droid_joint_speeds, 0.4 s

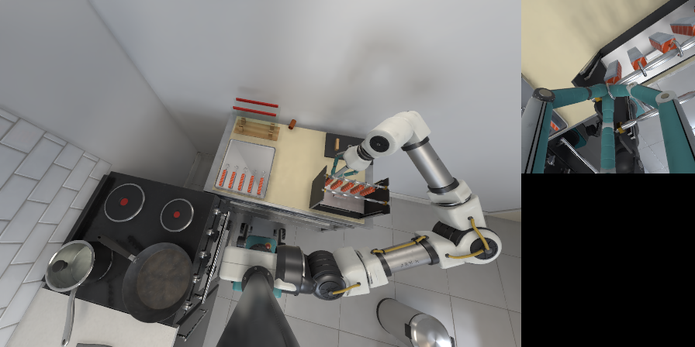R joints 132 67 -99 109 -65 104 25, 419 -261 235, 1 9 -100, -93 -36 -4, 0, tips 0 -6 199, 3 3 200, -5 3 199. Torso joints 273. Camera 122 -1 912, 36 6 -93, 14 -99 -1

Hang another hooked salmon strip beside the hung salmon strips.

[-0.01, 0.01, 0.00, 0.02, 0.00, -0.01, 0.01, 0.97, 0.000, -0.025, 0.003, 0.029, 0.016, 0.005, -0.024, 0.015, 0.005, 0.000]
